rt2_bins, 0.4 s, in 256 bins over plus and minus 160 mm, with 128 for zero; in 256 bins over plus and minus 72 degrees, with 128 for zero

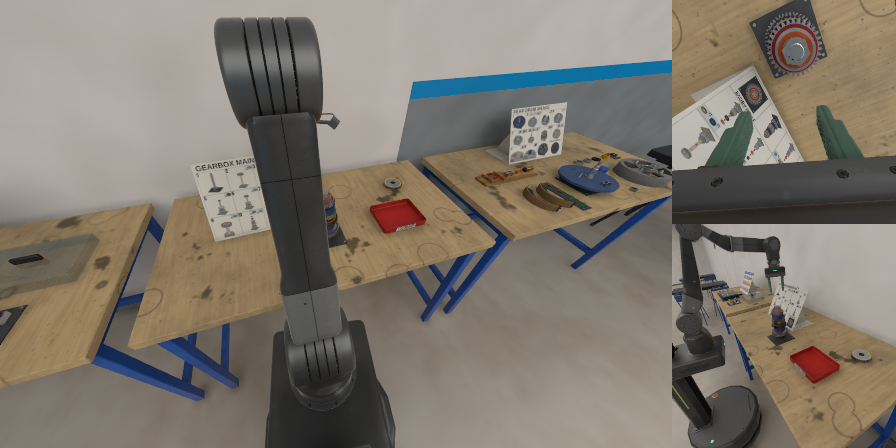R 568 -16 307, 0 0 -100, -99 16 0, 60. Camera -88 -12 688, 70 -10 -70, -14 -99 0

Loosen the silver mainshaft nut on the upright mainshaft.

0 124 121 119 128 128 118 116
